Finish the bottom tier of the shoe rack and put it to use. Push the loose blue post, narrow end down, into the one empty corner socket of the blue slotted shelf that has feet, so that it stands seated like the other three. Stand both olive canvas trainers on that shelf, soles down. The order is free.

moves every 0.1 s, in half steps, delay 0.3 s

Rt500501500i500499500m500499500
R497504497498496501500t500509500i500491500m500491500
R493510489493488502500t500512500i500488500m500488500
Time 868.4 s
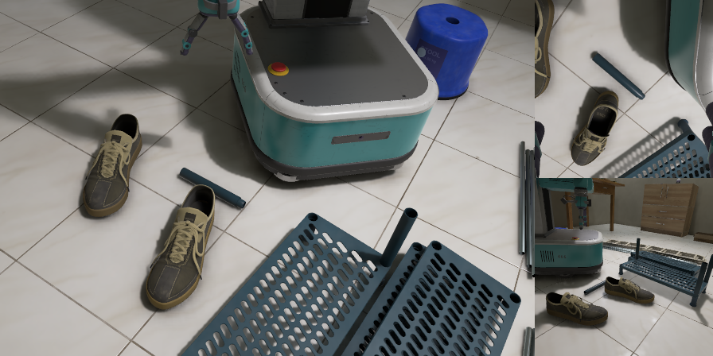C547 R490632458500600500597500524106t500437622i510562623m490562623e498510462

R489514482489482503500t500511500i500489500m500489500
R486516477485478502500t500509499i500490499m500490499
R486516477482476499500t500507499i500490499m500490499
R487516475482476497500t500506500i500489500m500489500
R489516476483476495500t500506500i500489500m500489500
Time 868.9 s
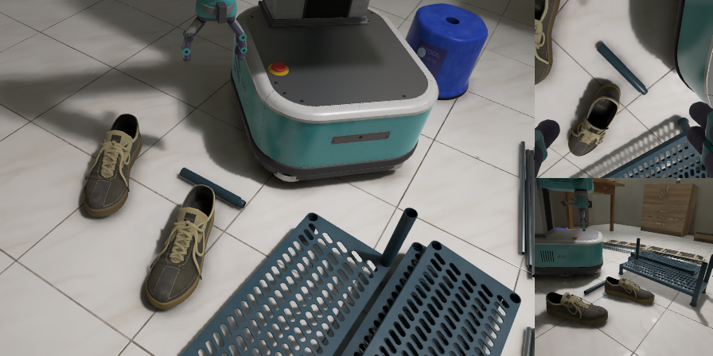C547 R488635454498600492593504535085t500450623i510549624m490549624e496513463

R488514478483474495500t500507500i500495500m500495500
R487512479485472495500t500507500i500495500m500495500
R489510480487470494500t500503500i500499500m500499500
R491508481490468493500t500504501i500492500m500492500
R493506481494466492500t500501500i500499500m500499500
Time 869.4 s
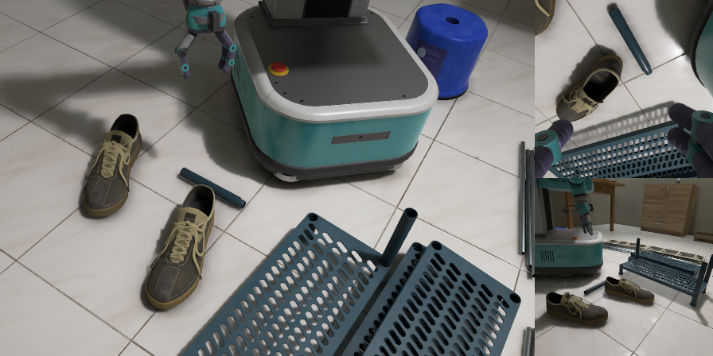C547 R485639448506597478583508555063t500459622i510537623m490537623e493519466

R492506485500464494500t500503500
R493506488506464495500t500503500i500498500m500498500
R494514492509468497500t500511499i500491499m500491499
R495526496511476499500t500501500i500501500m500501500
R498526499508484500500
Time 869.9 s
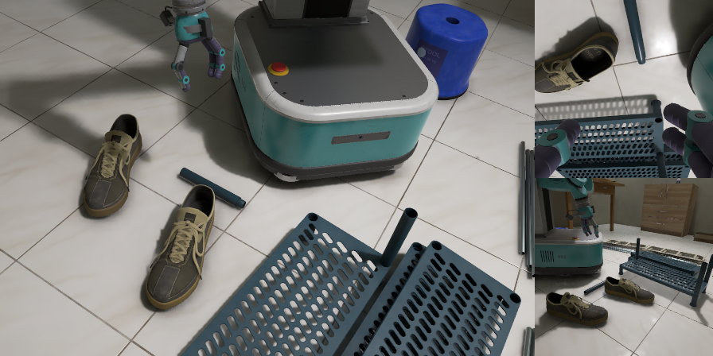C547 R483641443520596480560504580055t500464623i510533623m490533623e493525465

Rt500496500
hold
hold
hold
R500502500
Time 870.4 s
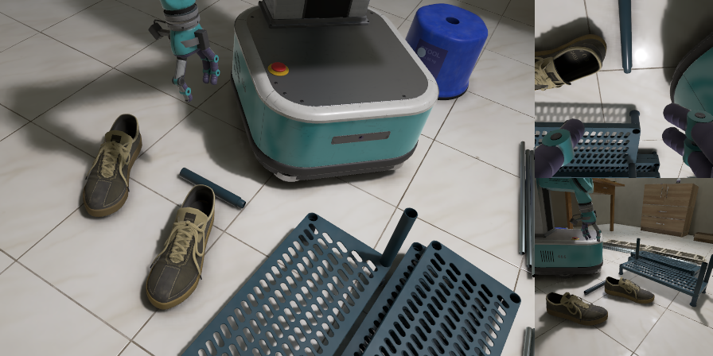C547 R482645443522597487552500586056t500464622i510534623m490534623e494530462

R500510500e500510500
R500520500e500522500
R500530500e500530500
R500538500e500538500
R500548500e500548500
R500556500e500556500
R500554500e500556500
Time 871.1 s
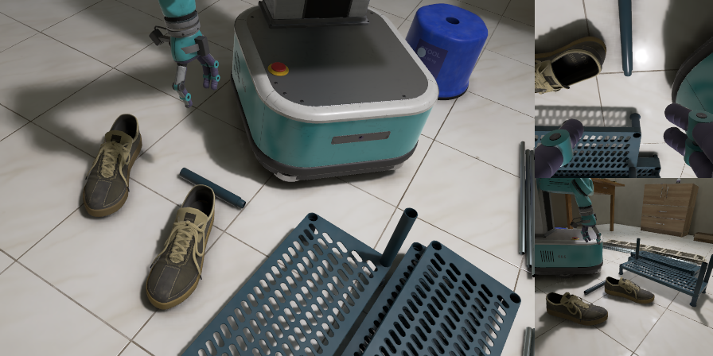C547 R482651443522597487552500586056t500464622i510535623m490535623e494536462

R500552500e500552500
R500546500e500546500
R500542500e500544500
R500542500e500544500
R500544500e500546500
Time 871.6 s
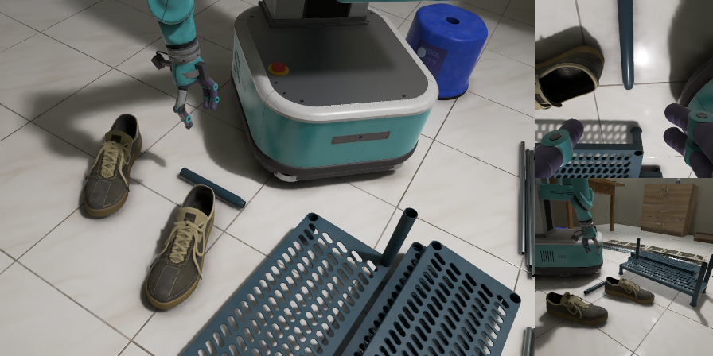C547 R483664443522597487552500586056t500464622i510535623m490535623e494550462

R498544499e500544500
R500542500e500542500
R500538500e500538500
R500536500e500536500
R500534500e500534500
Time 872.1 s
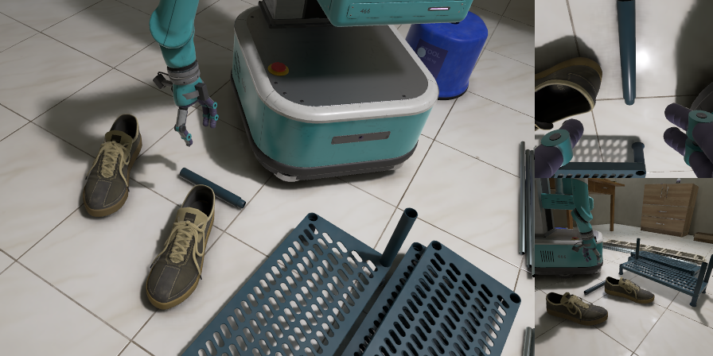C547 R482676443522597487552500586056t500464622i510535623m490535623e494562462

R500532500e500532500
R500530500e498532501
R500534500e500534500
R500536500e500536500
R500536500e500536500
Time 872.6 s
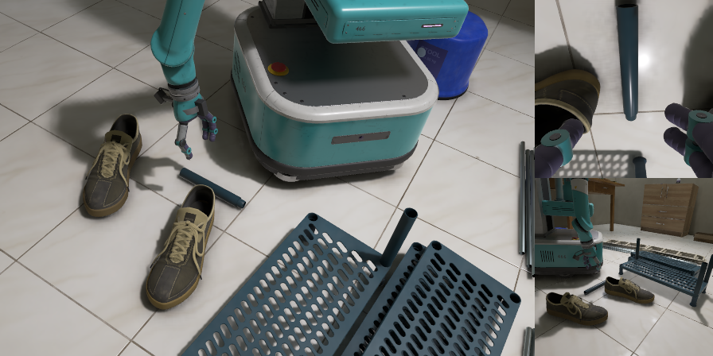C547 R482686443522597487552500586056t500464622i510535623m490535623e494571462

R500534500e500534500
R500532500e500532500
R500530500e500530500
R500528500e498530501
R500528500e498528501
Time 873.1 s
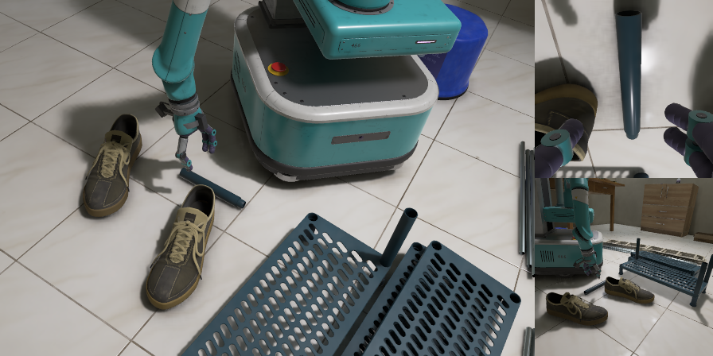C547 R482695443522597487552500586056t500464622i510535623m490535623e494580462

R500522500e500522500
R500514500e500512500
Re502506501
hold
hold
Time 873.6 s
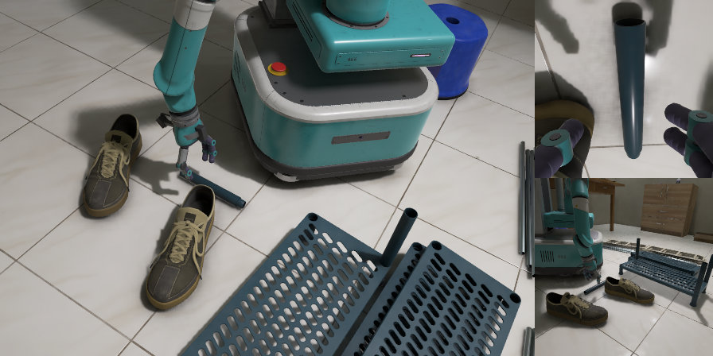C547 R482702443522597487552500586056t500464622i510535623m490535623e494587462

hold
hold
R510528503t500505500i500495500m500495500
R518554503500498500500
R519560500t500505500i500495500m500495500
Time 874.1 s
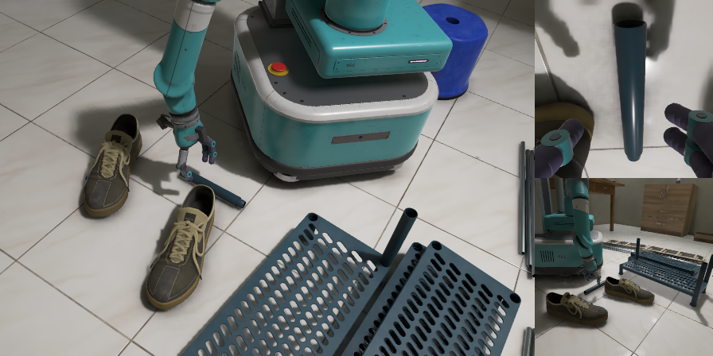C547 R482702443522597487552500586056t500464622i510535623m490535623e494587462

R514548496t500505500i500495500m500495500
R507528496t500505500i500495500m500495500
R502510499t500501500i500499500m500499500
Rt500507498i500495499m500495499
Rt500502500i500498500m500498500
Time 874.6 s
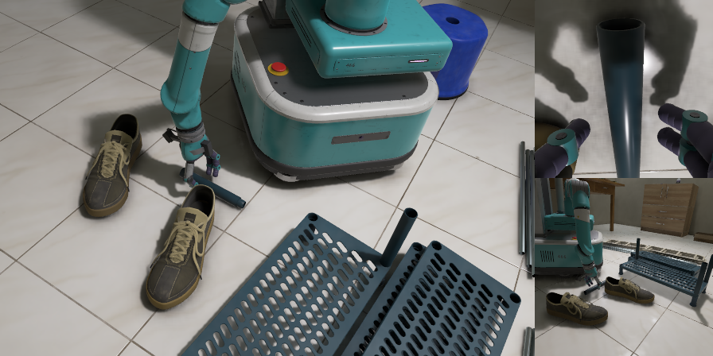C547 R486714443523597487551499586042t500471622i510528623m490528623e495598461

Rt500506499i500495499m500495499
R500504500t500505500i500494500m500494500
R499506502t500507500i500494500m500494500
Rt500510498i500492499m500492499
Rt500501500i500498500m500498500
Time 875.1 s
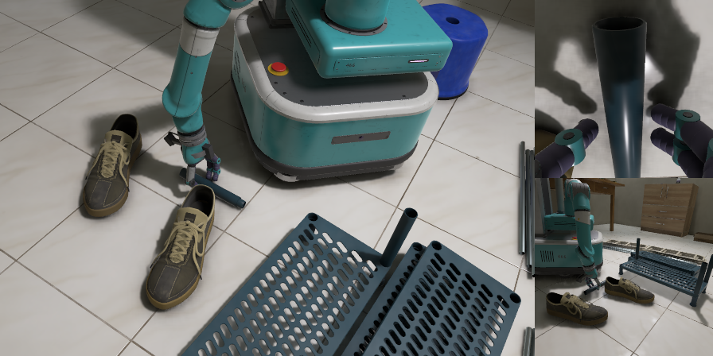C547 R486714443522597487551500586034t500476622i510524623m490524623e495598461

Rt500501501i500496501m500496501
Rt500507498i500494499m500494499
Rt500518493i500487496m500487496
Rt500525487i500482492m500482492
Rt500522489i500484493m500484493
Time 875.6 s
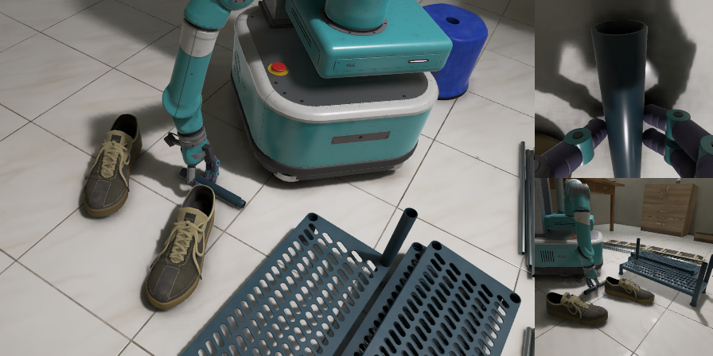C547 R486715443522597487551500586023t500481622i510518623m490518623e495598461

R500498500t500521490i500483493m500483493
R500482500m500483494
R500464500t500520491i500483494
R500452500
R500452500
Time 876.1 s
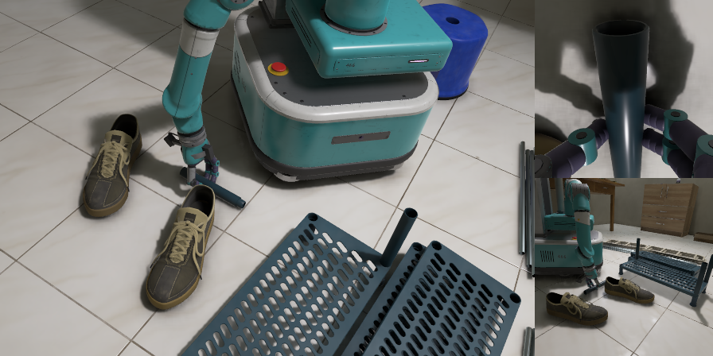C547 R486714443522597487551500586019t500484621i510517623m490517623e495597461

R500470500
hold
R500498500
hold
R501496498498498499500
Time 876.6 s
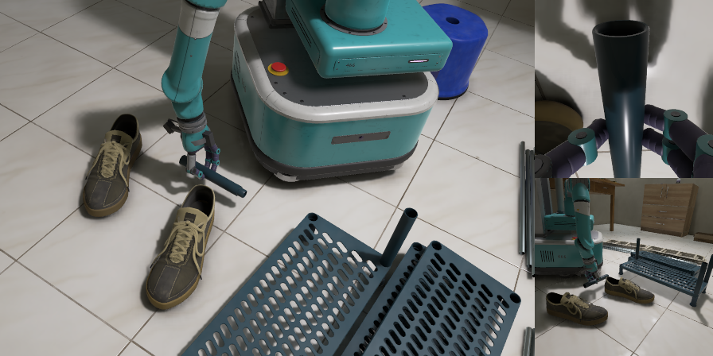C547 R486704443522597487551500586019t500484621i510517623m490517623e494588461

R499480489494492505500
R497462482491484514500
R495460482491476522500
R496466486492472527500t500519492i500484494m500484494
R497472497499468529500
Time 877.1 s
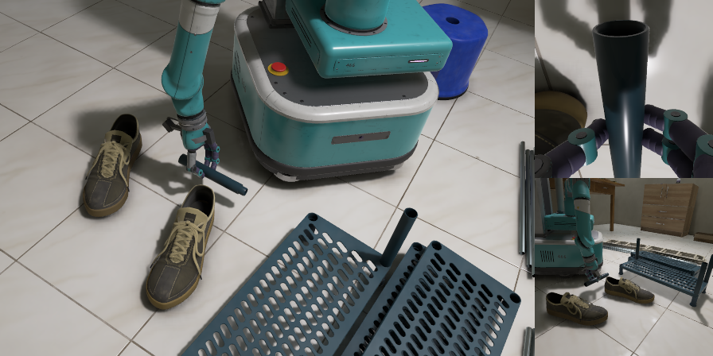C547 R486699441517597484543507590019t500484621i510517623m490517623e495583460

R497476510508468530500
R494472521516476528500
R489466528523488528500
R484464531526510525500
R484462531527528521500t500518492i500485494m500485494
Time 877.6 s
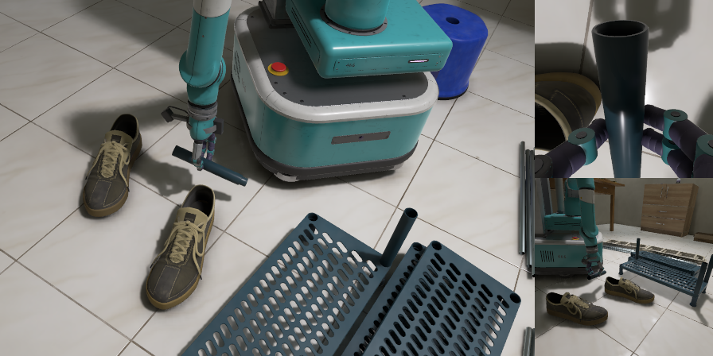C547 R483691443494600492518509598019t500484621i510517623m490517623e499572456

R488460526524550518500
R492456519518570518500
R495456509509584517500
R501460496503590518500
R508464488499594516500
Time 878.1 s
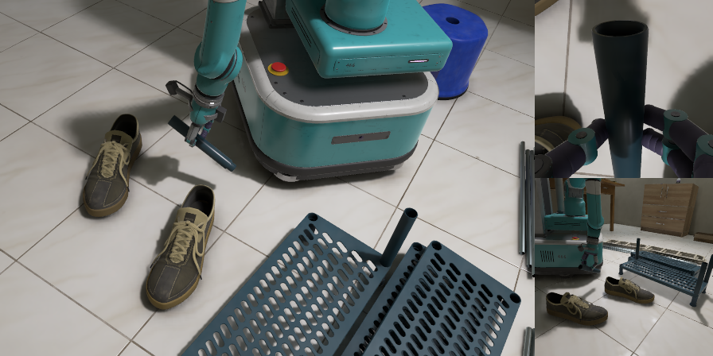C547 R480681450479596516550496587019t500484621i510517623m490517623e506563452

R514466481498596514500
R525470479497594510500
R532472476498594508500
R542474473499592502500
R549478471501590496500
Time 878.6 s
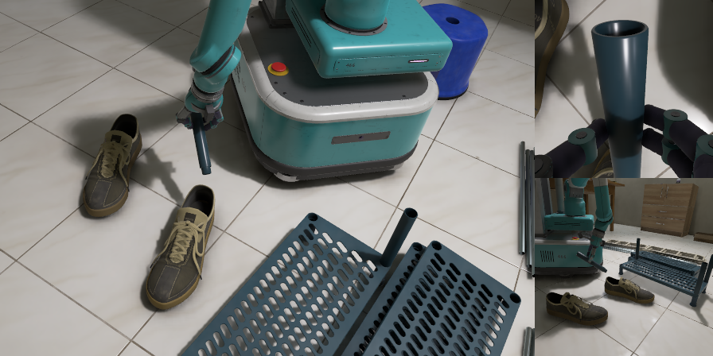C547 R483671447488594531598507519019t500484621i510517623m490517623e511559448

R553480470505586491500
R556480467507584485500
R559482466509578478500
R559482466511574472500
R562482462512568466500
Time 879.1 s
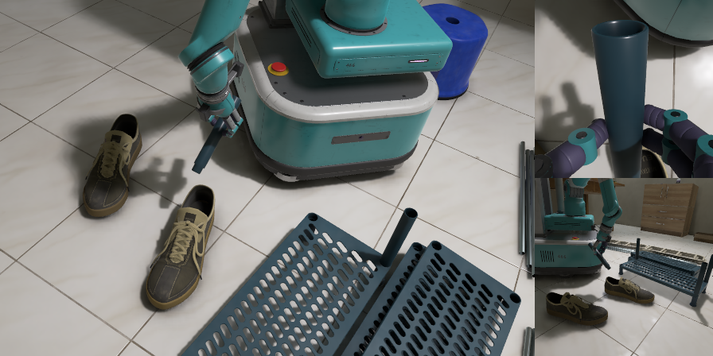C547 R497665439519593532580505441019t500484621i510517623m490517623e513558447

R567486458512562462500
R577490453509556457500
R585492449508550452500
R594498447508546448500
R601506450504542445500
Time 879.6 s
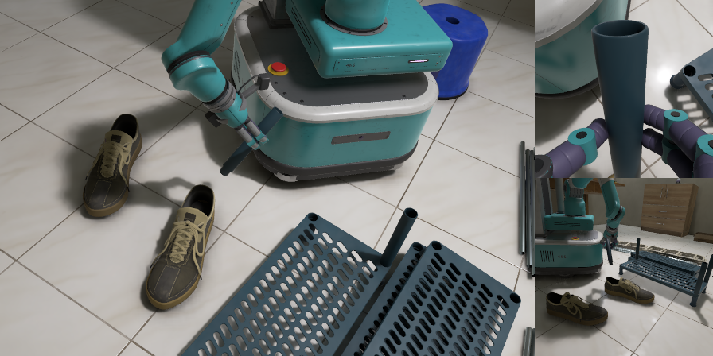C547 R518660426566574515527495404019t500484621i510517623m490517623e510565445

R600514453504538447500
R595522458503534451500
R576530469504528461500
R553534479502522473500
R531528489501514484500
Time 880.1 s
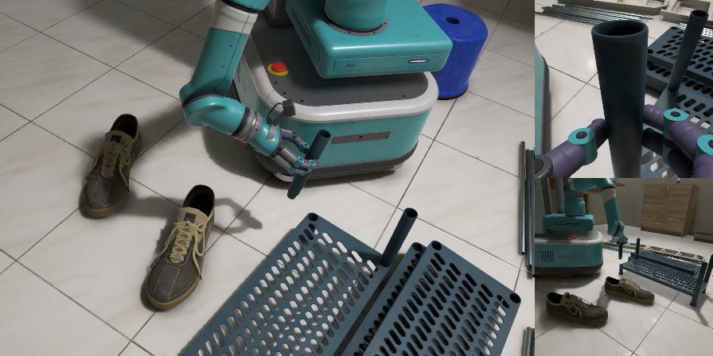C547 R544662412593536489490497401019t500484621i510517623m490517623e511580440

hold
hold
hold
R488512511
R478522518
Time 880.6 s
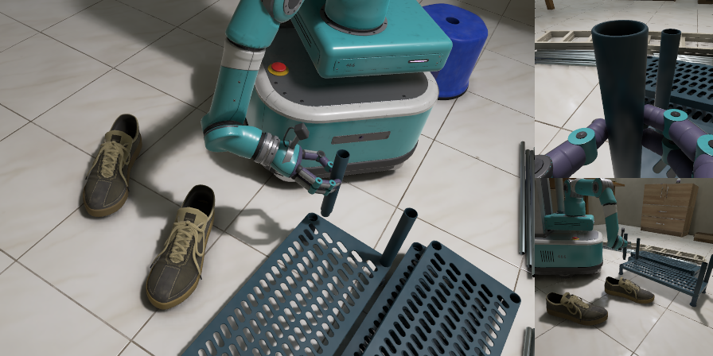C547 R550666409595527482481499402019t500484621i510517623m490517623e512590438

R478526518
R483526516
R489522509
R497518503
R500514500
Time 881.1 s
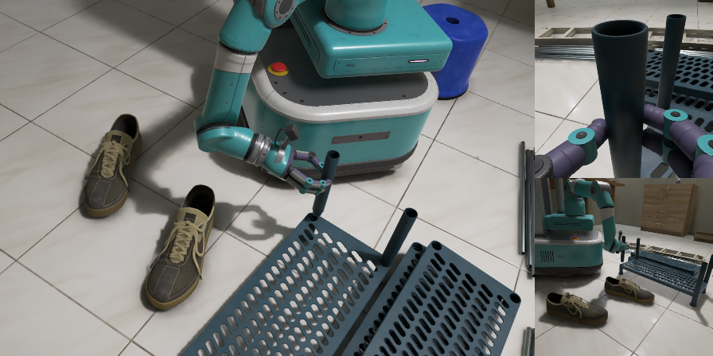C547 R545672413595527482481499402019t500484621i510517623m490517623e509595441

R501514498
R501512498
R500512500
hold
hold
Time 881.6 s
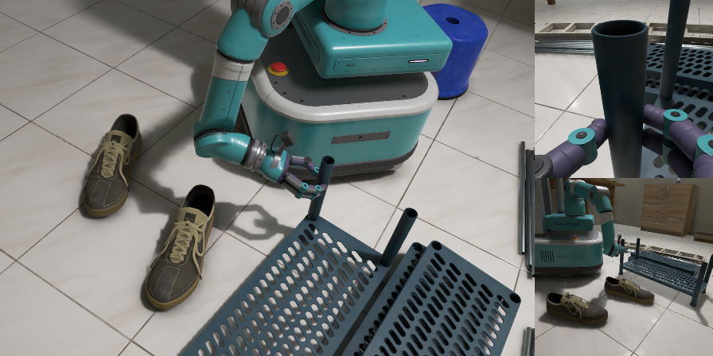C547 R545675413595527482481499402019t500484621i510517623m490517623e509599442

hold
R500506500
R500512500
R500514500
R500514500
R500514500
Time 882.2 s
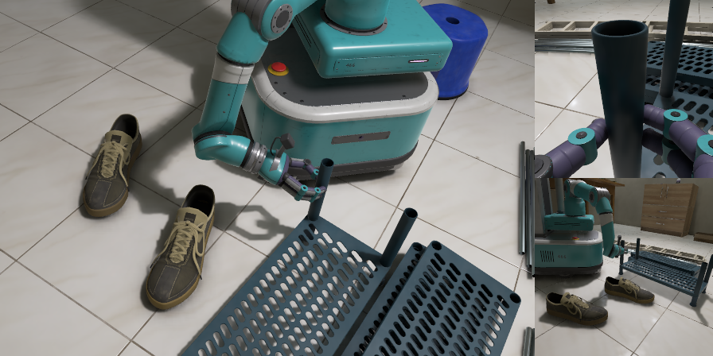C547 R545677413595527482481499402019t500484621i510517623m490517623e509602442

R500516500
R500516500
R500514500
Rt500520492i500485495m500485495
hold
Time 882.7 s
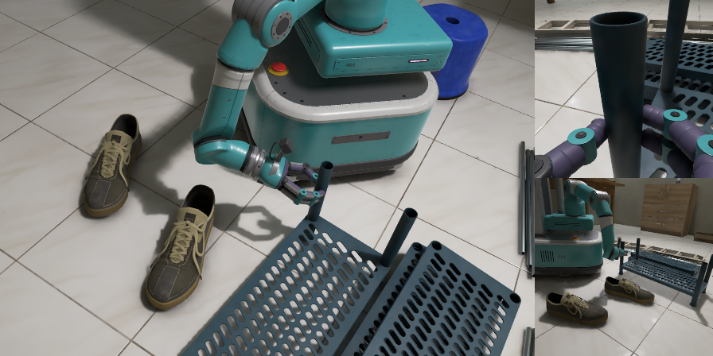C547 R545680413595526482481499402019t500483621i510517622m490516622e510605442

R502508501
hold
Rt500519491i500486495m500487495
R502504501
R502500501
R502496501
R502492501
hold
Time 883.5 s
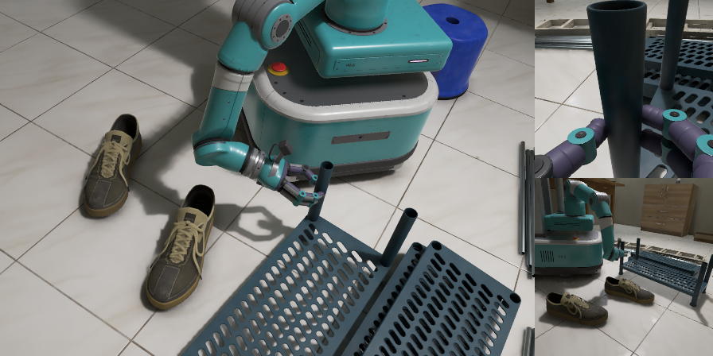C547 R545680413595527482481499402019t500483622i510517623m490516622e510605442

R500496500
hold
hold
R500502500t500514494i500489496m500490497
R500506500t500505498i500496499m500497499
R499506502t500499500i500501500m500501500
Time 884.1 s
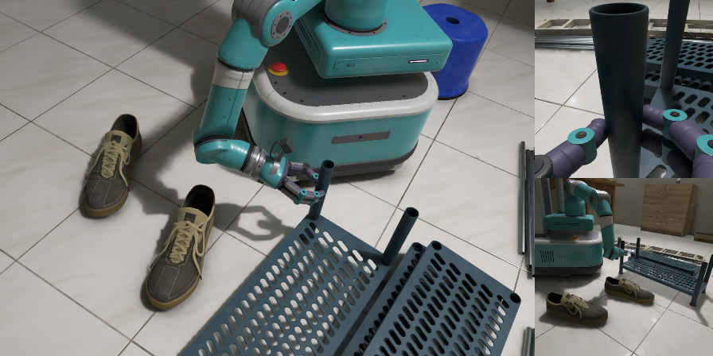C547 R545679413595527482481499402019t500483622i510517623m490516622e510603442

R498502501t500498500i500502500m500502500
Rt500497500i500503500m500503500
R498498499t500496500i500504500m500504500
R478490504t500488500i500512500m500512500
R453482509501502502500t500480500i500519500m500520501
